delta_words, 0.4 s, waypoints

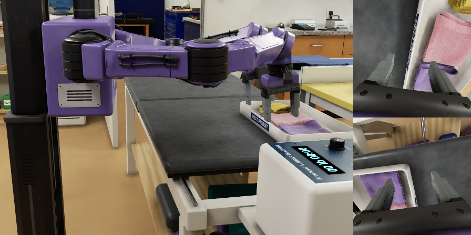R 309 330 1184, 13 99 7, -97 14 -20, 75. L 284 331 1381, 14 99 -4, 97 -13 19, 70. Base. Camera 439, 0 28 96, 100 -1 0

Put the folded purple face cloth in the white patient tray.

R left 90 up 16 near 48 tipnear 3 tipleft 5 L left 95 up 16 away 64 tipaway 1 tipleft 6 B500500500
